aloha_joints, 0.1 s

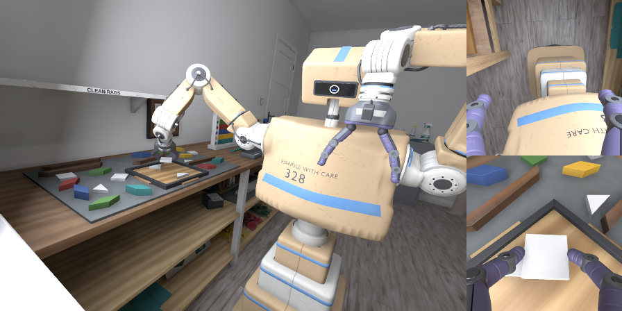R joints -11 137 -32 115 -70 6 -25, 101 -691 847, -49 -51 -70, -72 70 -1, 50, tips 0 -31 146, 0 35 147. L joints 162 13 -91 110 -74 65 -74, 228 96 1032, 0 0 -100, -1 -100 0, 126, tips 0 75 146, 0 -74 147. Torso joints 319. Base. Camera 779 104 1145, -83 -51 -24, -54 83 11
[2.826, 0.223, -1.593, 1.914, -1.286, 1.132, -1.290, 1.00, 0.000, 0.075, 0.146, 0.000, -0.074, 0.147, -0.197, 2.383, -0.559, 2.004, -1.214, 0.100, -0.437, 0.39, 0.000, -0.031, 0.146, 0.000, 0.035, 0.147, 0.319, 0.000, 0.000, 0.000]

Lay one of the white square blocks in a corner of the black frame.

[2.823, 0.223, -1.591, 1.916, -1.284, 1.131, -1.287, 1.00, 0.000, 0.075, 0.146, 0.000, -0.074, 0.147, -0.291, 2.370, -0.455, 1.948, -1.318, 0.382, -0.193, 0.28, 0.000, -0.026, 0.145, 0.000, 0.026, 0.146, 0.319, 0.000, 0.000, 0.000]
